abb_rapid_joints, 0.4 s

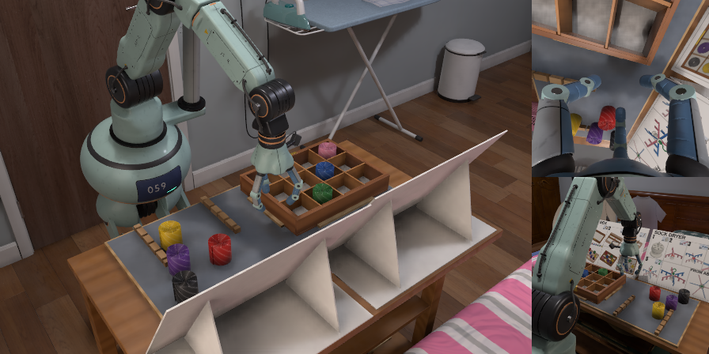R joints -9 22 94 -2 54 25, 488 81 119, 0 0 -100, 97 -25 0, 63, tips 0 -40 147, 34 20 147, -34 20 147. Torso joints 221. Base. Camera 1299 -524 869, -67 48 -56, 59 80 -1
MoveAbsJ [-9.3,21.9,94.4,-1.8,54.0,24.9], vmax, fine, tool0;
g_MoveTo 63.2;
Set_thumb [0.0,-39.8,146.8];
Set_index [34.1,19.8,146.6];
Set_middle [-34.2,20.0,146.9];
Set_torso [221.3];
Set_base [0.0,0.0,0.0];

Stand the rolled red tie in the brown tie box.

MoveAbsJ [3.6,20.9,96.0,0.9,52.9,10.6], vmax, fine, tool0;
g_MoveTo 63.4;
Set_thumb [0.0,-40.0,146.8];
Set_index [34.4,19.9,146.6];
Set_middle [-34.5,20.0,146.9];
